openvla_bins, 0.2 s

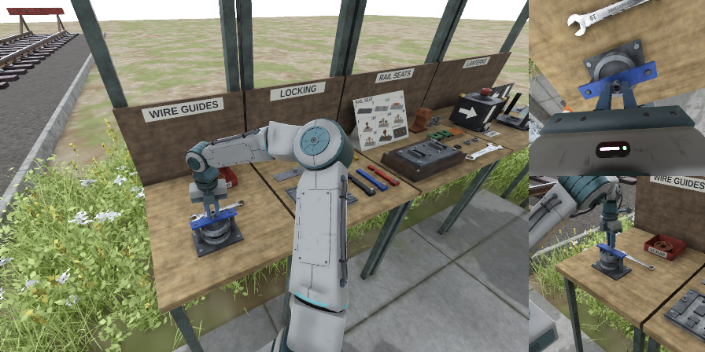R -175 123 784, 0 79 61, 98 -13 16, 18. Base. Camera 1504, 0 -80 -60

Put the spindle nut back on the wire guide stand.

128 132 131 128 128 128 0 128 128 128
